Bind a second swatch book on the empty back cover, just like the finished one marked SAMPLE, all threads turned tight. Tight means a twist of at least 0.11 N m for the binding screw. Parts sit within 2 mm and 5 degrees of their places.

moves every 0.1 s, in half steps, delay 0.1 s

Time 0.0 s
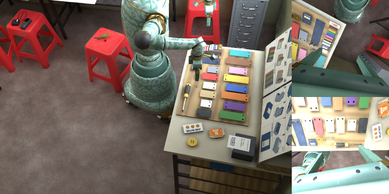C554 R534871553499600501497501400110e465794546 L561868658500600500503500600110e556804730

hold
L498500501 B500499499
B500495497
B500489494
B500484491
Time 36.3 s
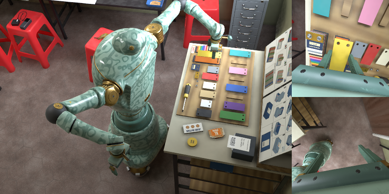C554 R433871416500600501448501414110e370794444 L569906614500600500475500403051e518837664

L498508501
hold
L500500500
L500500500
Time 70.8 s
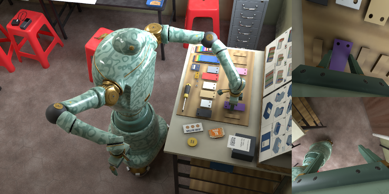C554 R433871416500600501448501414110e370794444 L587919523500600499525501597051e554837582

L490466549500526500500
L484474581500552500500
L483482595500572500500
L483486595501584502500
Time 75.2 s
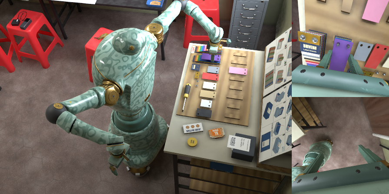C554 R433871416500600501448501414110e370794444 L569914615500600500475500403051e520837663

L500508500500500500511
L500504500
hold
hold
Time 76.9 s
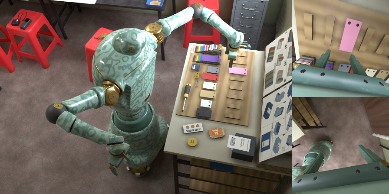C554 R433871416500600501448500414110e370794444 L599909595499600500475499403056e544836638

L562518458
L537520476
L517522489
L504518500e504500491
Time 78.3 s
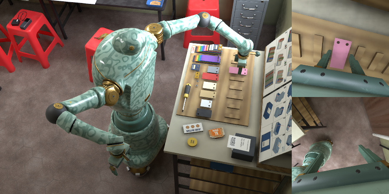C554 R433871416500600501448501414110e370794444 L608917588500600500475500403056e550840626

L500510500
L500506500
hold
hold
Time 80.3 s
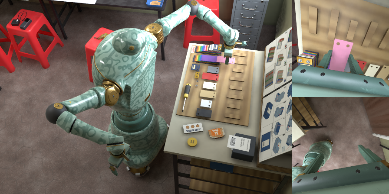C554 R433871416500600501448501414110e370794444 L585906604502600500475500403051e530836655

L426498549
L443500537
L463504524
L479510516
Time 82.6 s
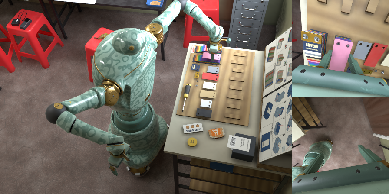C554 R433871416500600501448501414110e370794444 L568911615500600500475500403051e519837664

L500522500
L500514500
L498508501499498498511
hold
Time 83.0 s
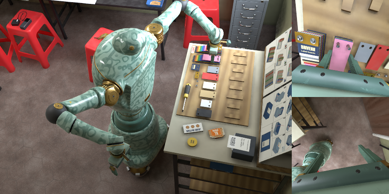C554 R433871416500600501448501414110e370794444 L569915615500600500476500403059e520837663

L498500501500500500500
hold
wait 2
L498486492500498500500
L497474481500490500500
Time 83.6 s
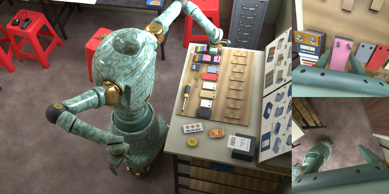C554 R433871416500600501448501414110e370794444 L568915615500600500476500403062e520837663

L492478459500462500500
L486490440500434500500
L483498434500418500500
L486498440500414500500
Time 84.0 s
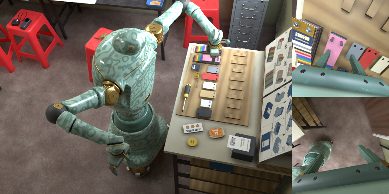C554 R433871416500600501448500414110e370794444 L566911605500600500510500401062e525837660

L487498446500412500500e535498472
L486500448500412500540e534492470
L487500446500412500540
L486500444500416500535
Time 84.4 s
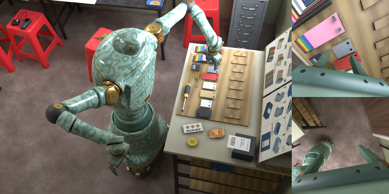C554 R433871416500600501448500414110e370794444 L564911594501600500564500423073e531836655

L486502440500424500500
L487506441498436501500
L489514458498462501500
L494518480500486500500
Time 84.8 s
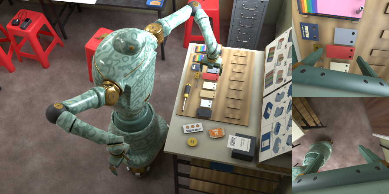C554 R433871416500600501448500414110e370794444 L561912580500600500596500473108e540836645

L497514495
L500508500
hold
hold
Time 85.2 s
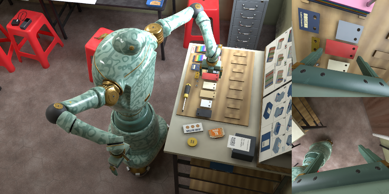C554 R433871416500600501448501414110e370794444 L561915578500600500597500476108e541837644

hold
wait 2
L498508501
L497516499
L499518498
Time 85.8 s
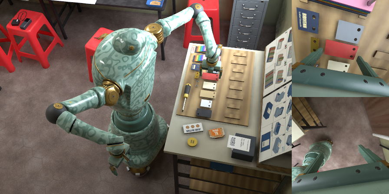C554 R433871416500600501448501414110e370794444 L560917578500600500597500475108e541837643

L500514500
L501512502
L500508500
hold
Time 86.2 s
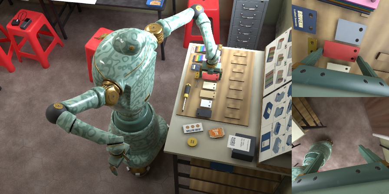C554 R433871416500600501448501414110e370794444 L560920578500600500597500475108e541838643

L498500501
L498500501498500501486
hold
hold
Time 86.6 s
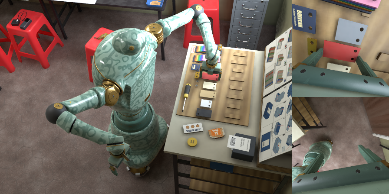C554 R433871416500600501448501414110e370794444 L560920578500600499597500475103e541838643

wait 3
L500486504
L501472511
L506462533
L512458561
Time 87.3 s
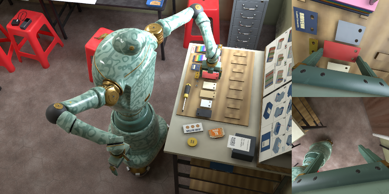C554 R433871416500600501448501414110e370794444 L561916580500600499597500475103e538837647

L514460581
L514466590502500499500
L515470592
L516472589
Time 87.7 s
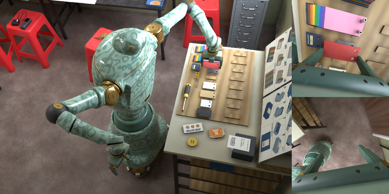C554 R433871416500600501448501414110e370794444 L564908598500600499597499475103e525836660

L513484575
L509498554
L506510533
L503514514
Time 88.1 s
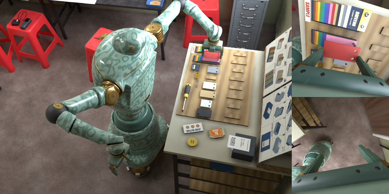C554 R433871416500600501448501414110e370794444 L566906612500600499597500475103e518837665

L502512504
L500506500
hold
hold
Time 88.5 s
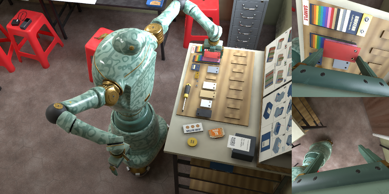C554 R433871416500600501448501414110e370794444 L566908613500600500597500475103e518837665

L500500500
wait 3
L499500498
L500502496
hold
L500502500
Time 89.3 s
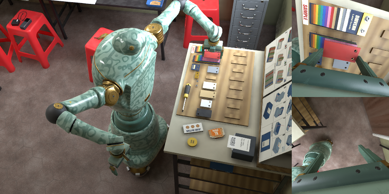C554 R433871416500600501448501414110e370794444 L567908613500600500597500475103e518837664

L500504500
hold
L500504500
L500504500
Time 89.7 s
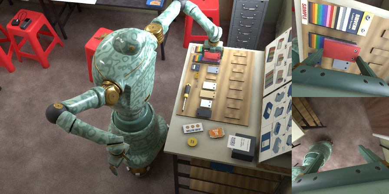C554 R433871416500600501448501414110e370794444 L567909612500600500597500475103e519837664

hold
hold
L498508501
L498516501
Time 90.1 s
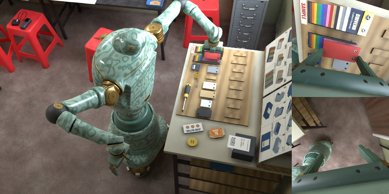C554 R433871416500600501448501414110e370794444 L567910612501600500597499475103e519837664

L500518500
L500516500
L499512498
L498508501498500501510
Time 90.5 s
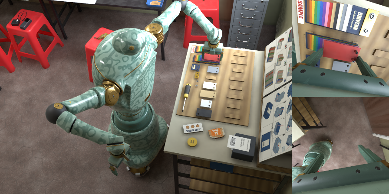C554 R433871416500600501448501414110e370794444 L567914612500600500597500475103e520837663

hold
L500500500500500500500
hold
L500498500
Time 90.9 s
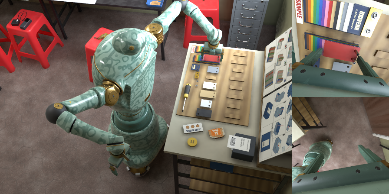C554 R433871416500600501448501414110e370794444 L567914612500600499597500475110e520837663

hold
hold
hold
L500484500
L499464498
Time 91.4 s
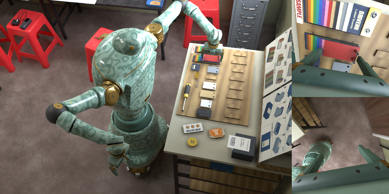C554 R433871416500600501448501414110e370794444 L567913612500600499597500475110e520837664

L497442490500502500500
L494430476500508500500
L489456445500526500500
L482494412500546500460
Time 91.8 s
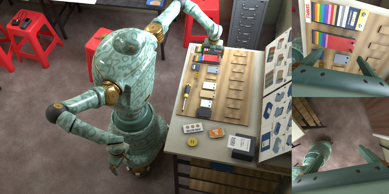C554 R433871416500600501448500414110e370794444 L566902608501600499596499471110e519836664

L480514399501564502460
L479516398500576500460e571490437
L479516400500582500500
L480514404499582498500
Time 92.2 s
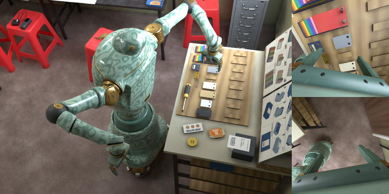C554 R433871416500600501448500414110e371794444 L561905584500600500564500423110e536834650

L479516402498584501500
L479514402498582501473
L479516400497578499500
L480516399497572499500
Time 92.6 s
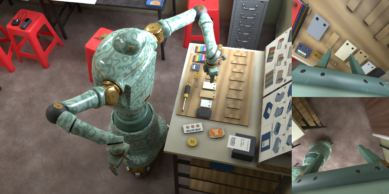C554 R433871416500600501448500414110e371794444 L557908563500600500507500400056e548836632

L481516410498556501500
L485516426498538501500e524506426
L492518455497520499500
L496520484
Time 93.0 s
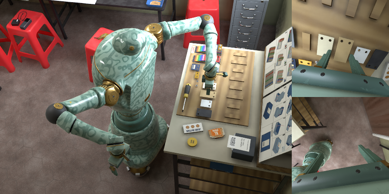C554 R433871416500600501448500414110e371794444 L554912547500600500475500403056e553838616

L500516500
L501510502
L500504500
hold
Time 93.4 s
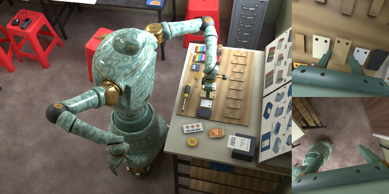C554 R433871416500600501448501414110e370794444 L554915546500600499475499403056e553839616

hold
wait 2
L500508500
L500516500
L500518500
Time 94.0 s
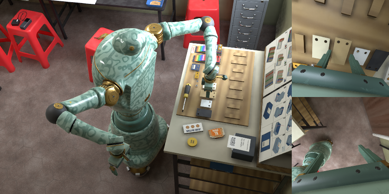C554 R433871416500600501448501414110e370794444 L554916546500600499476499403056e553840616

L500514500
L498510501
L498506501
L500504500
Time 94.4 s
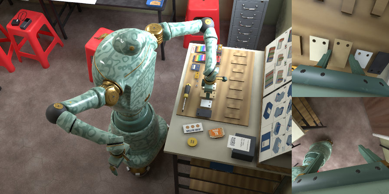C554 R433871416500600501448501414110e370794444 L554919546500600499475499403056e553842615

hold
hold
L498498501500500500486
hold
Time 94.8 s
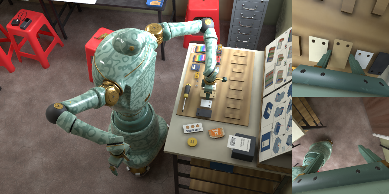C554 R433871416500600501448501414110e370794444 L554920546500600499475499403056e553842615

hold
hold
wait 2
L500484504
L503470514
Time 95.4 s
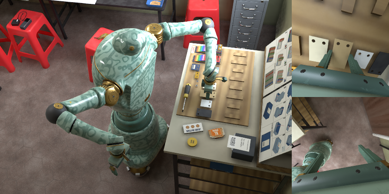C554 R433871416500600501448501414110e370794444 L554918547500600499475499403051e553841616

L509466547
L517472579
L521478598
L522482604
